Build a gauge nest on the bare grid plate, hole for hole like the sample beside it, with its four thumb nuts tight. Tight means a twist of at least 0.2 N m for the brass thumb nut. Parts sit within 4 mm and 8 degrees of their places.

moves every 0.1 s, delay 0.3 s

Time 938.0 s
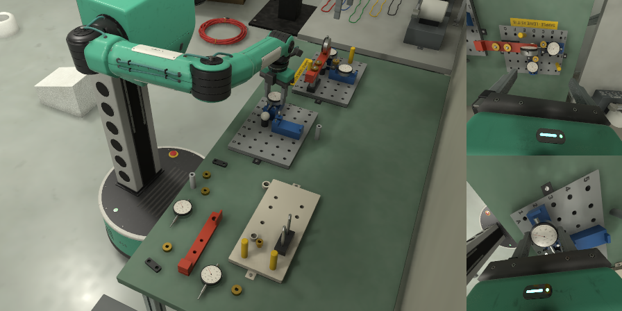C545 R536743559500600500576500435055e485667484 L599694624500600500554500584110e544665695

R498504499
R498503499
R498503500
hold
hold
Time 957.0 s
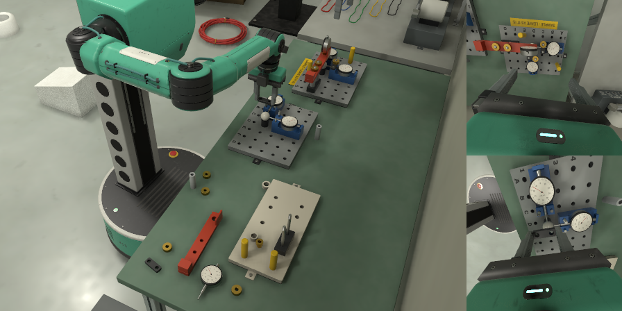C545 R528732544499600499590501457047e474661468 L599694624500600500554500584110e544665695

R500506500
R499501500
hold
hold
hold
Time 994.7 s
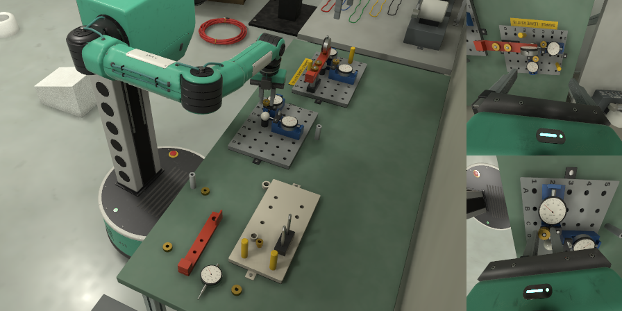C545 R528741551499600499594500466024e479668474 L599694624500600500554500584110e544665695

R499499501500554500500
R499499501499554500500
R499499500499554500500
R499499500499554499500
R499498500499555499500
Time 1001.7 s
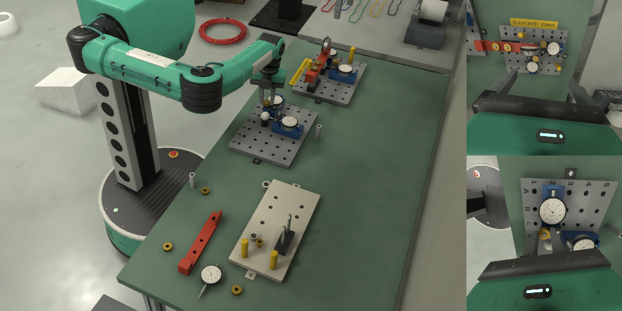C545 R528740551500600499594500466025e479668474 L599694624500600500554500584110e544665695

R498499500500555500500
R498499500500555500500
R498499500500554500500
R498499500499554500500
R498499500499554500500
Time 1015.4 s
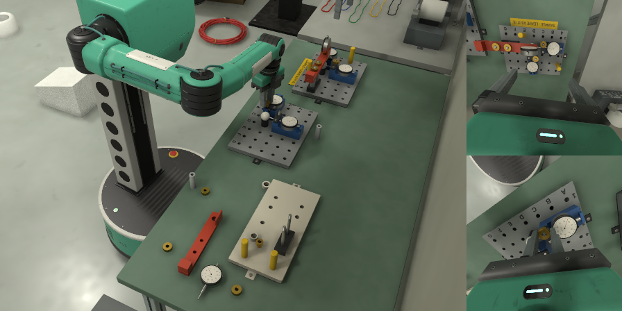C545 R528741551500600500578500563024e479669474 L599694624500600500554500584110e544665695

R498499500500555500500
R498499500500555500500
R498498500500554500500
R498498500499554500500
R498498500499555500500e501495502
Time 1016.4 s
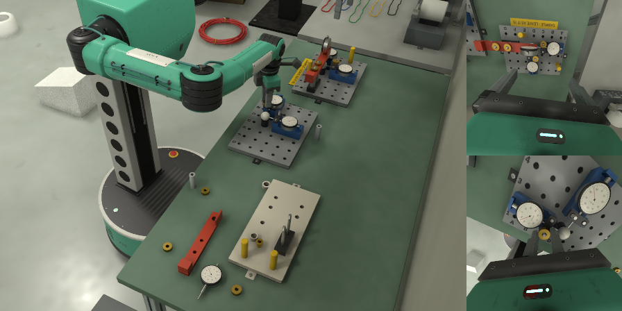C545 R528741551500600499516499401024e479667474 L599694624499600500554500584110e544665695

R498498500499555500500
R498499500500554500500
R498499500500554500500
R498498500500538500500
R498498500500516501500
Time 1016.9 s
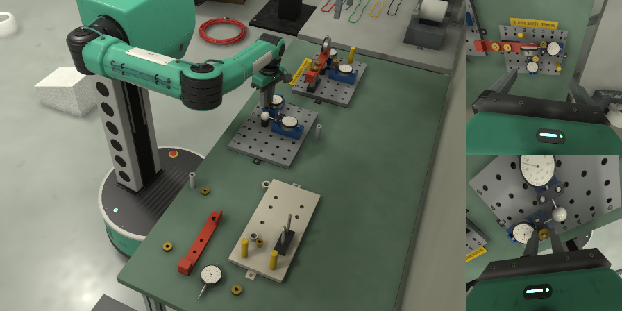C545 R528741551500600499423499436024e479666475 L599694624499600500554500584110e544665695

hold
hold
R498498500499499500510
R498498500499499500507
hold
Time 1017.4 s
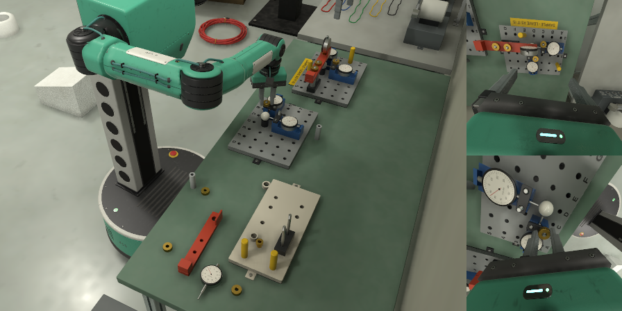C545 R528741551500600500401499486024e479665475 L599694624499600500554500584110e544665695

R499500500500494500500
R499501500501486500500
R499501500501472500500e501502501
R499500499500457500500
R499499499500449500500
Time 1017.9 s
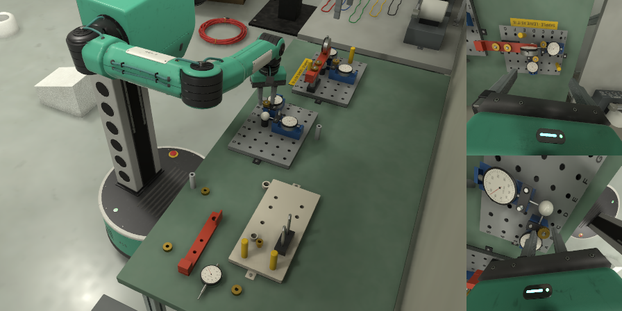C545 R528741551500600499402499482031e479665475 L599694624500600500554500584110e544665695

R498499500500447500500
R499499500500447500500
R499499500500448500500
R499499499500448500500
R498499499500447500500
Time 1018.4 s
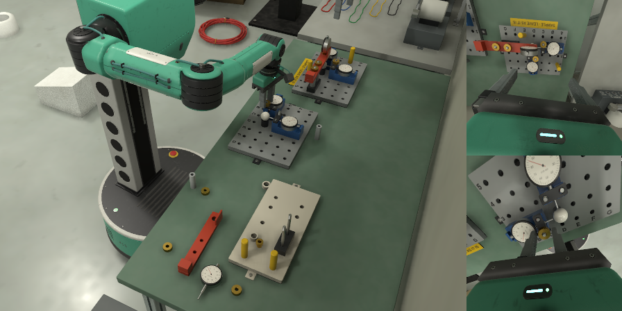C545 R528741551499600499444499417031e479666475 L599694624500600500554500584110e544665695

R498499500501447500500e500501500
R499499500501447500500
R499499499500447500500
R499499499500448500500
R499499500501447500500
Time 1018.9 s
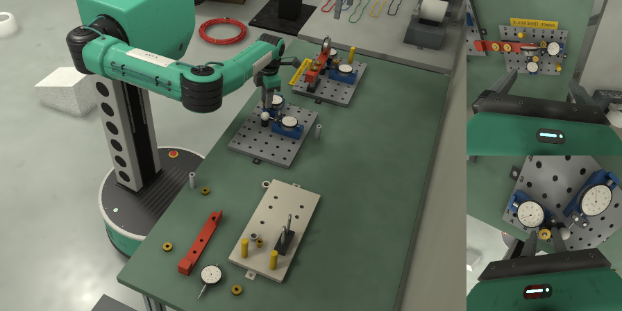C545 R528741551500600499540499408031e479668474 L599694624500600500554500584110e544665695

R499500500501447500500
R498500500500448500500
R498499500500447500500e500499500
R499499500500447500500
R499499500500447500500
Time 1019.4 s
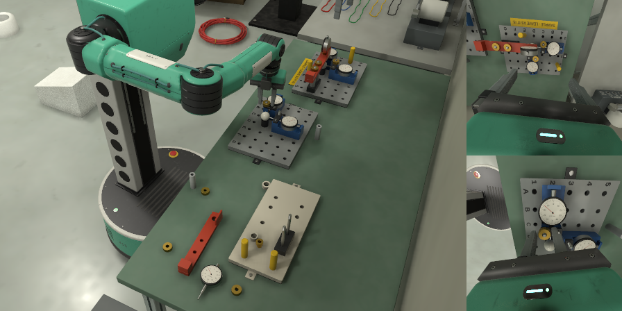C545 R528741551500600500599500485031e479669474 L599694624500600500554500584110e544665695

R499499500501448500500
R499499499501447500500
R498499499500447500500
R498499500500447500500
R499499500500448500500
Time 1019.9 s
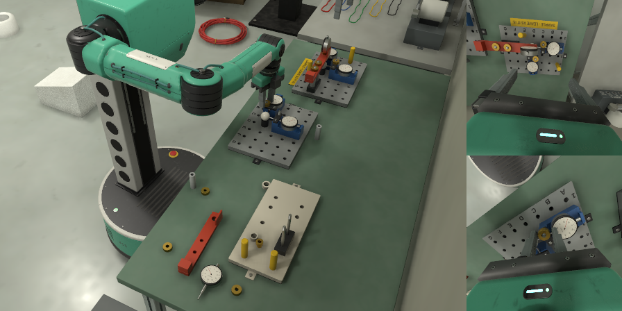C545 R528741551500600500565500576031e479670474 L599694624500600500554500584110e544665695

R499499500500448500500e502499503
R499499500500463500500
R498499499500485500500
R498500499
R499499500500500500482
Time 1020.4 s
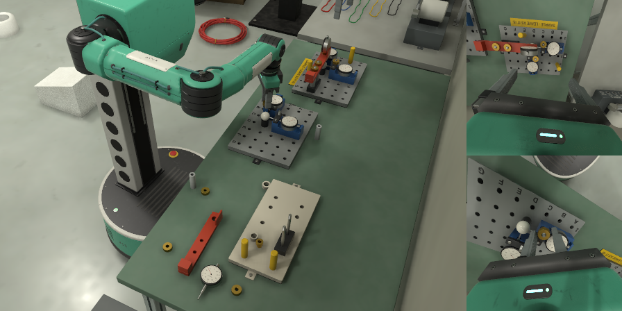C545 R528741551499600500470500595031e479670474 L599694624500600500554500584110e544665695

R499499500
hold
hold
R498499500500501499500
R498499500500515499500
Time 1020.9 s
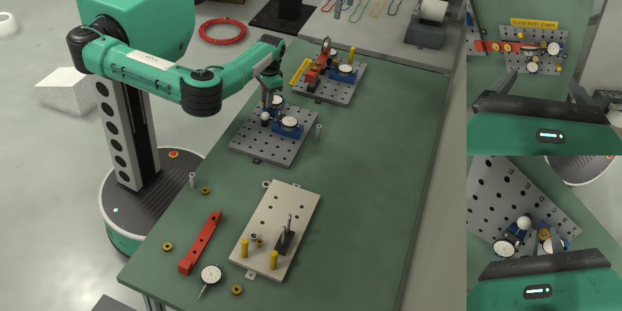C545 R528741551499600500458500591025e479670474 L599694624499600500554500584110e544665695

R499499500500535500500
R499499500500546500500
R499499500500549500500
R499499500499549500500
R498499500499549500500
R498499500499549500500
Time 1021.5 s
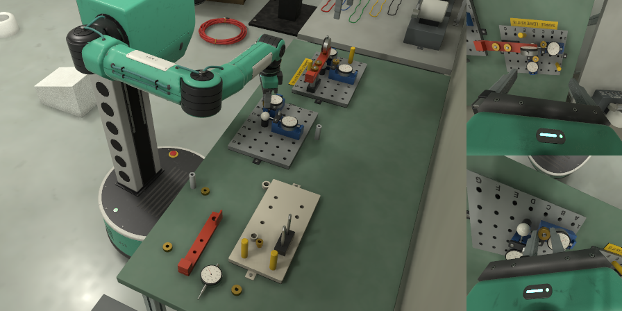C545 R528741551499600500501500600025e479670474 L599694624500600500554500584110e544665695

R498499500500549500500e501496502
R498499500500549500500
R498499500499549500500
R498499500500549500500
R498498500500548500500
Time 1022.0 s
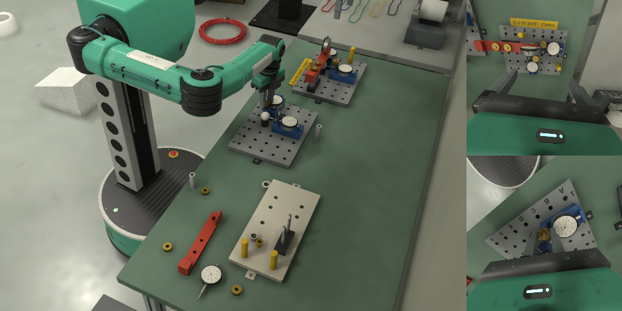C545 R528741551500600500581500558025e479669474 L599694624499600500554500584110e544665695

R498498500500549500500
R498498500500549500500
R498498500500549500500
R498498500500549500500
R498498500500544500500
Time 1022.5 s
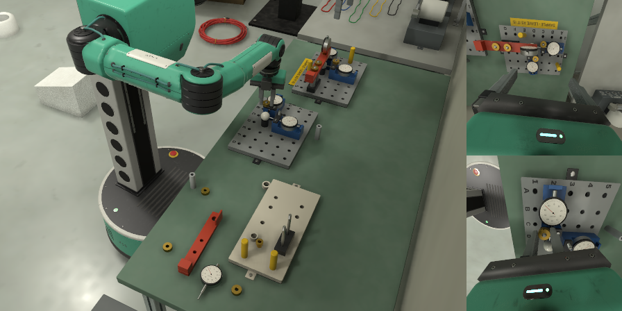C545 R528741551500600500595500469025e479668474 L599694624499600500554500584110e544665695

R498498500499538500500
R498499500499534500500
R498499501500533500500
R499499501500524500500
hold
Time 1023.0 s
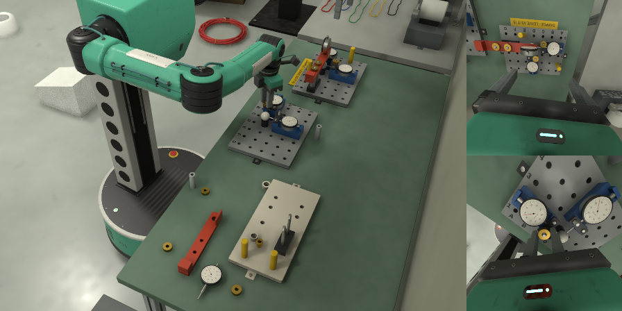C545 R528741551500600499540499408025e479668474 L599694624500600500554500584110e544665695

hold
R498499500501501499510
R498499500501501499507
hold
hold
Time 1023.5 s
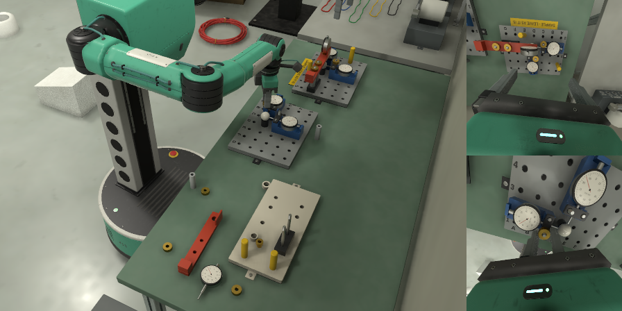C545 R528741551499600499508499400025e479668475 L599694624500600500554500584110e544665695

hold
hold
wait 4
R499491499
R498483498500500500514
R493478490
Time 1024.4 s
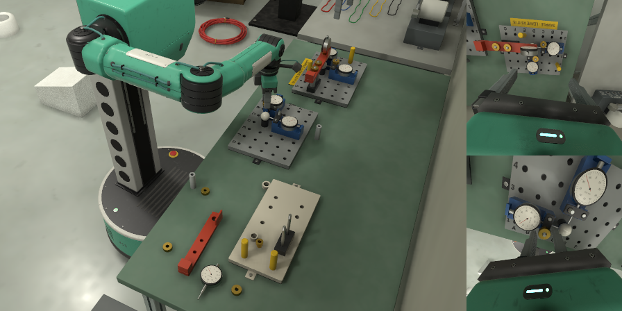C545 R528741551500600499507499400032e479668474 L599694624500600500554500584110e544665695

R486479479
R479488466e477490472
R474497456
R471504453
R471508454
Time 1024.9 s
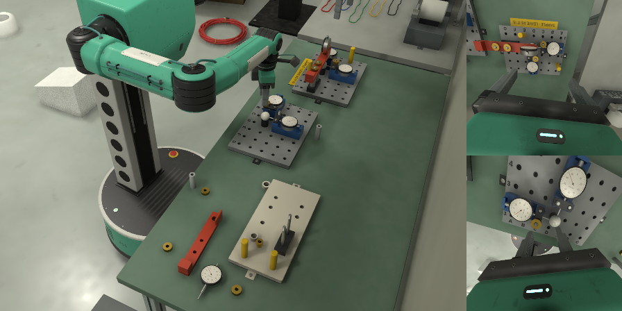C545 R524733545500600499507499400046e475663469 L599694624499600500554500584110e544665695

R472509455
R472509454
R472510454e457503472
R471510454
R472509453
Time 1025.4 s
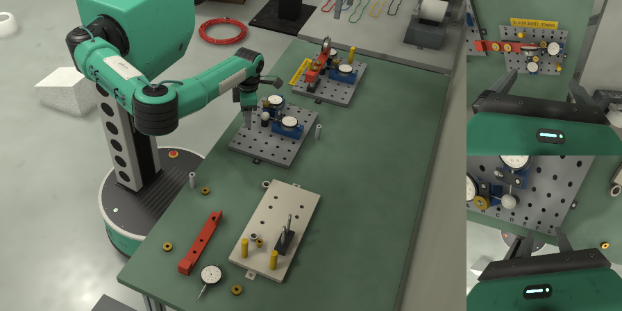C545 R509736519500600500508500400046e454663449 L599694624499600500554500584110e544665695

R472509454
R472509454
R472509454e450504486
R473509455e451503489
R474508457e455503493
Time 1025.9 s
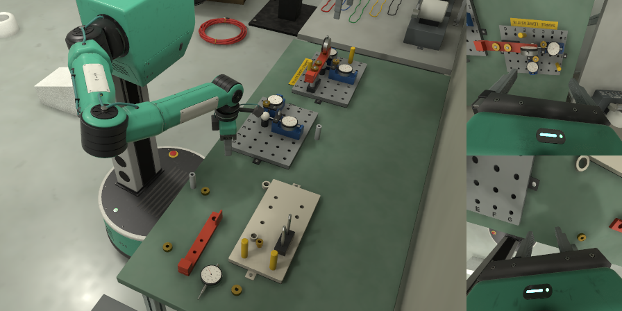C545 R494742494500600500508500400046e427666435 L599694624499600500554500584110e544665695

R478510464
R483511472
R489511483
R494510491
hold
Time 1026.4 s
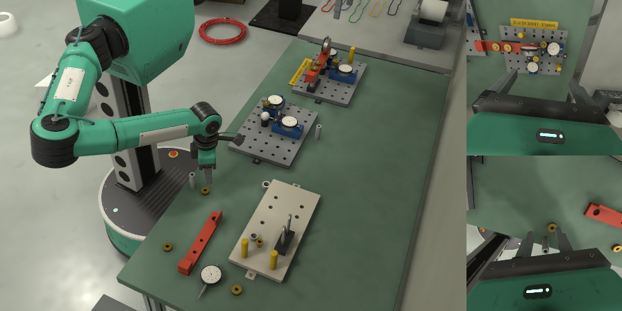C545 R480747472500600500508500400046e401669430 L598694624500600500554500584110e544665695

hold
hold
hold
R499500500
R499500501
hold
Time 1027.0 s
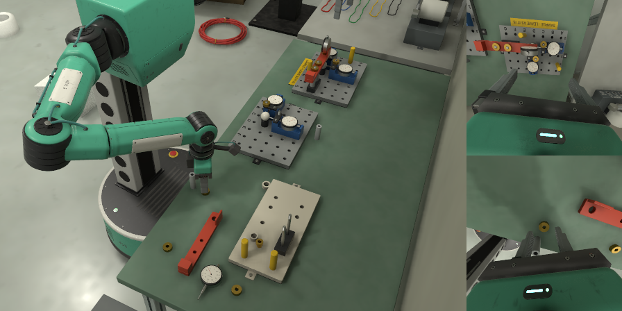C545 R478751468500600500508500400046e397671430 L599694624500600500554500584110e544665695

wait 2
R499505500
R499511500
R500515500
R500515500
R499512500
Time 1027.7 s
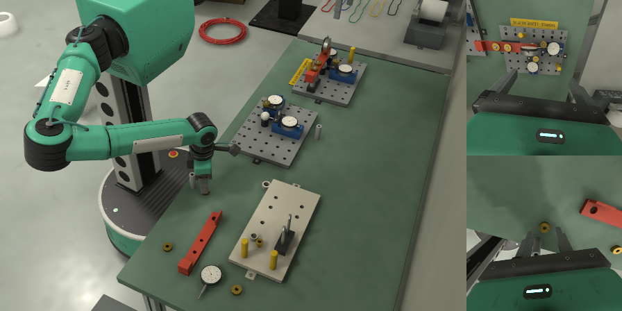C545 R478753468499600500508500400046e397671430 L599694624500600500554500584110e544665695

R499507500
R499503500
hold
hold
R499499500500500500469
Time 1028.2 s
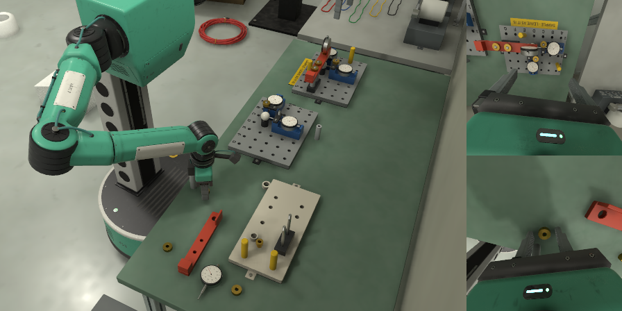C545 R478759468499600500508500400046e399674430 L599694624500600500554500584110e544665695

hold
hold
hold
hold
hold
R499492501
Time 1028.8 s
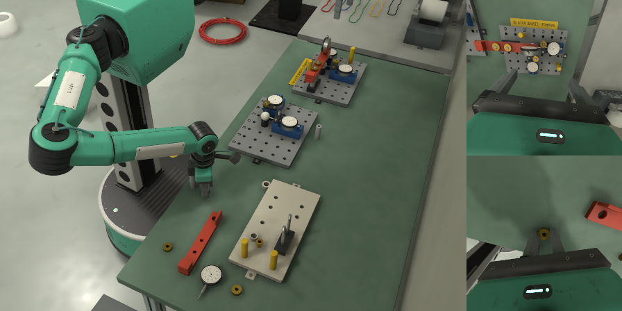C545 R478759468499600500508500400025e399674430 L599694624500600500554500584110e544665695

R501485504500499500500
R509481512500497500500
R517481521500495500500e527490502
R525484530500494500500e539491504
R529487536500493500500e547492507
R531488538500492500500
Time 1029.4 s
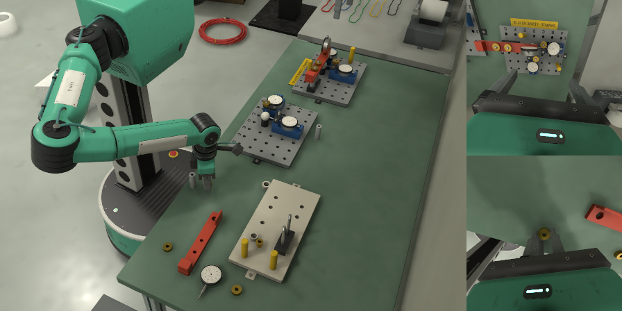C545 R481753472500600500511500401025e400673430 L598694624500600500554500584110e544665695

R531488538500492499500
R531488539501492499500
R531487539501492499500
R531488538500492500500e547494522
R531488538500492500500e544493523
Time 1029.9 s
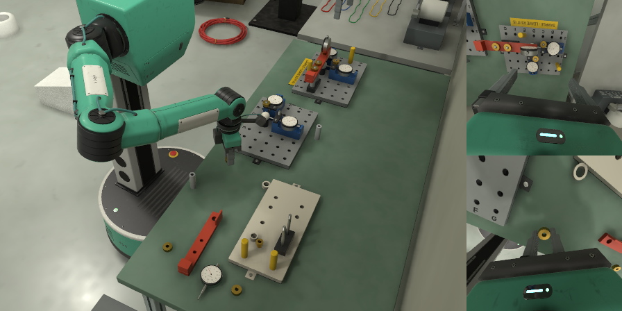C545 R498746491500600499525499403025e425668434 L599694624500600500554500584110e544665695

R531488538500491499500e543496526
R530488538500491499500e541496528
R530488538500492500500
R531488537500492500500
R530488536501492499500
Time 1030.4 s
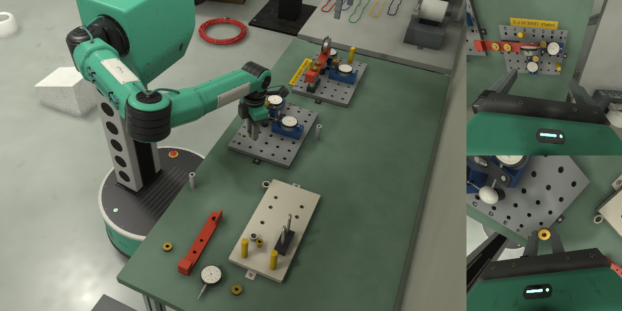C545 R517740513500600499540500408025e450666446 L599694624500600500554500584110e544665695

R527490535501493499500
R523494529500494499500
R518498523500495499500
R511503515500497499500
R505505507500498500500
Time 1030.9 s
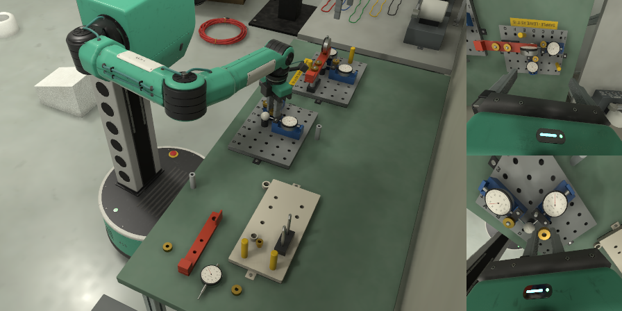C545 R534734533500600500553500415025e470664463 L599694624500600500554500584110e544665695

R501504502
hold
R499499500500500499500
hold
R498499499
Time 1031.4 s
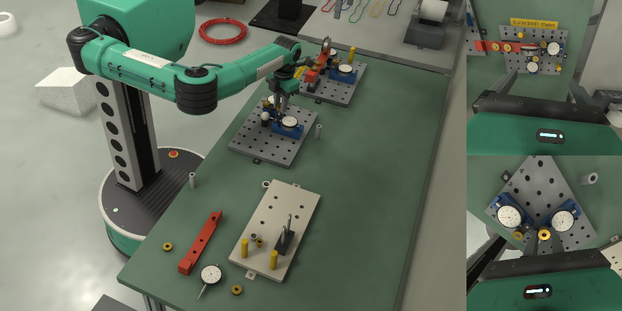C545 R539736538500600500557500418025e476666470 L599694624500600500554500584110e544665695

R498501499
R498504499
R498505499
R498504499
R499503500
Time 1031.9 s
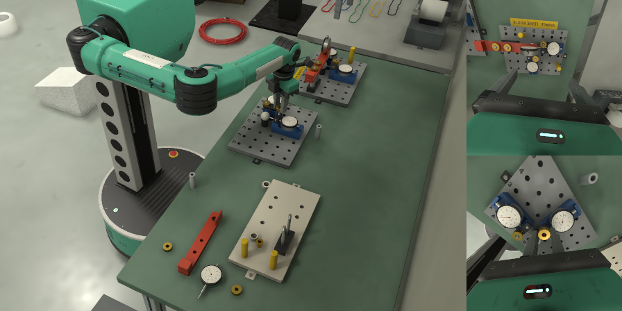C545 R539737538500600500557500418025e476666470 L599694624500600500554500584110e544665695

R499504500
R499504500
R499504500
R499504500
R499504500
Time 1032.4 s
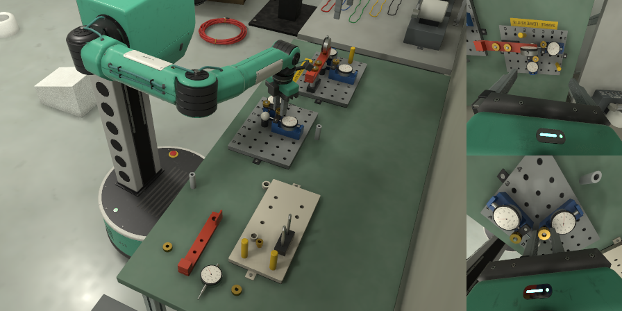C545 R538740538500600499557499418025e476668470 L599694624500600500554500584110e544665695

R499499500
hold
hold
hold
hold
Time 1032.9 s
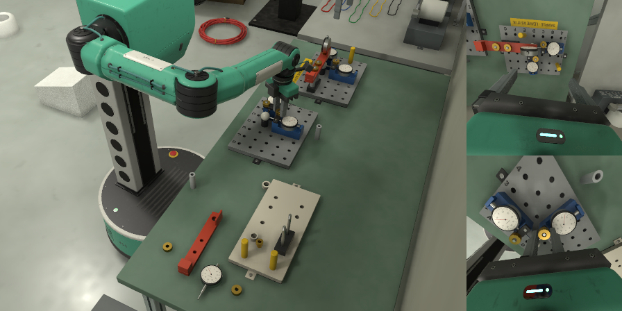C545 R538740538500600499557499418025e476668470 L599694624500600500554500584110e544665695

hold
R499499500500521500500
R499499500500541500500
R499499500500548500500
R499499500500548500500
R499499500500548500500
R499499500500548500500
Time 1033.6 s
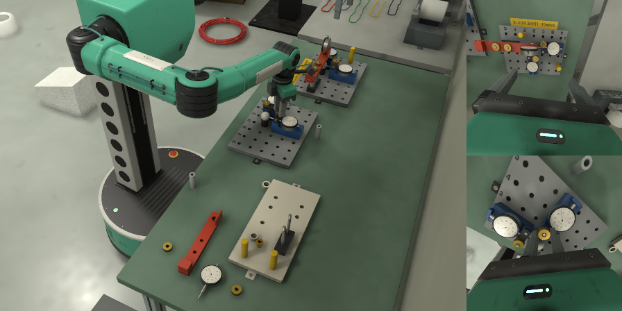C545 R538740538500600499529499404025e476668470 L599694624500600500554500584110e544665695

R499499500500548500500
R499499500500548500500
R499499500500548500500
R499499500500548500500e501495502
R498499500500548500500
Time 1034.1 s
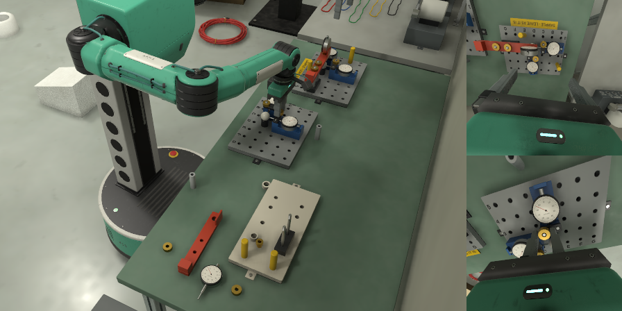C545 R538740538500600499441499419025e476667471 L599694624500600500554500584110e544665695

R498499500500544500500
R498499500500527500500
R498499500500510500500
hold
hold
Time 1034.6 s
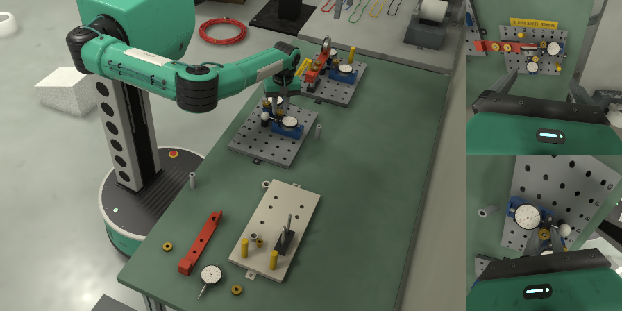C545 R538741538500600499400500495025e477665471 L599694624499600500554500584110e544665695

R498499500500499500510
R498499500500500500507
hold
R499499499
R499499499500496500500
